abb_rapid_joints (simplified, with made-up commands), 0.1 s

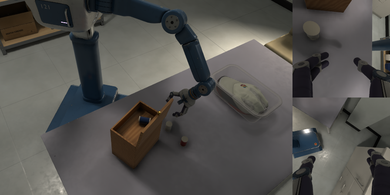R joints 172 10 102 2 -54 7, 539 -230 483, 25 18 -95, 95 -21 21, 126, tips 0 -75 146, 12 74 147, -12 74 147. L joints 115 79 57 -16 -71 -11, 285 610 67, -4 -54 -84, -63 -64 44, 62, tips 0 40 146, 12 -39 147, -12 -39 147. Torso joints 774. Camera 1106 563 1060, -65 -7 -76, -19 98 7
T_ROB_R: MoveAbsJ [171.7,9.8,102.1,2.0,-54.4,7.5], v10, fine, tool0;
T_ROB_R: g_MoveTo 126.1;
T_ROB_R: Set_thumb [0.0,-74.9,145.6];
T_ROB_R: Set_index [11.5,73.6,146.7];
T_ROB_R: Set_middle [-11.5,73.6,146.7];
T_ROB_L: MoveAbsJ [114.6,79.3,57.4,-16.2,-71.3,-11.3], v10, fine, tool0;
T_ROB_L: g_MoveTo 61.9;
T_ROB_L: Set_thumb [0.0,40.0,146.0];
T_ROB_L: Set_index [11.5,-39.0,146.7];
T_ROB_L: Set_middle [-11.5,-38.8,146.8];
Set_torso [774.0];

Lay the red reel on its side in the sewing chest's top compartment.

T_ROB_L: MoveAbsJ [109.5,79.9,53.3,-3.2,-69.7,-17.2], v600, fine, tool0;
T_ROB_L: g_MoveTo 62.4;
T_ROB_L: Set_thumb [0.0,40.3,146.0];
T_ROB_L: Set_index [11.5,-39.3,146.7];
T_ROB_L: Set_middle [-11.5,-39.2,146.9];
